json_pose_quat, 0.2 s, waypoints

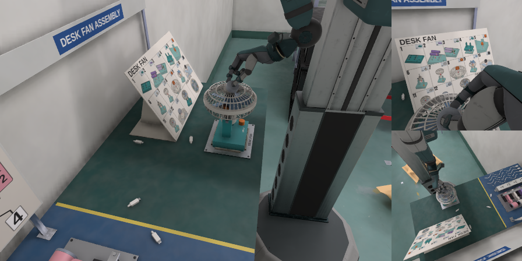R 23 -371 236, 40 -50 -77, -78 -62 -1, 5, tips 19 34 124, 15 63 126, 6 44 75. Base. Camera 728 -350 608, -76 -16 -63, -17 98 -4
{"arm": {"position": [0.023, -0.371, 0.236], "rotation": [0.145, 0.846, -0.411, 0.308], "gripper": 0.005, "thumb": [0.019, 0.034, 0.124], "index": [0.015, 0.063, 0.126], "middle": [0.006, 0.044, 0.075]}, "base": [0.000, 0.000, 0.000]}

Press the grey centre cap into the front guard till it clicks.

{"arm": {"position": [0.018, -0.372, 0.232], "rotation": [0.144, 0.850, -0.409, 0.299], "gripper": 0.000, "thumb": [-0.002, 0.038, 0.122], "index": [0.015, 0.056, 0.124]}}
